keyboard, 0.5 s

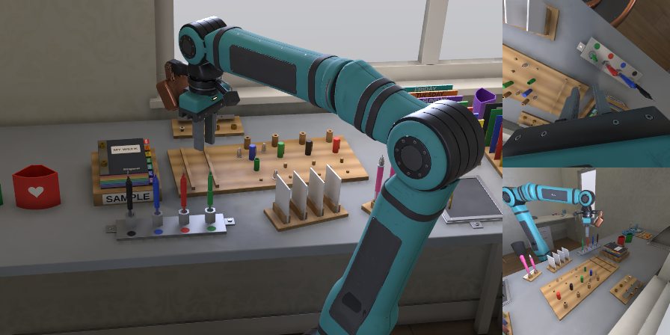R -69 870 1518, 0 100 0, -58 -1 -81, 26. Camera 1047, 2 52 85, 100 -3 0

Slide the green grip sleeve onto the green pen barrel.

> d62 f39 w87 q1
